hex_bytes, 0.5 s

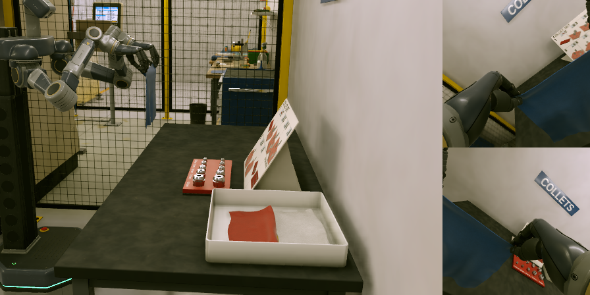R -318 217 1942, 47 88 1, 88 -47 2, 0, tips 14 40 125, 21 51 126, 4 50 125, -12 47 121, -27 49 110. L -307 217 2159, 47 88 -5, -88 47 11, 0, tips 16 -42 125, 23 -53 127, 5 -50 125, -13 -47 122, -28 -49 109. Base. Camera 554, 1 27 96, 100 -2 0

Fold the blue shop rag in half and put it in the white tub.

800800800800800800FFF800800800800800800800800800800800800800800800800800800800800800FFF80080080080080080080080080080080080080080080097D2E6801
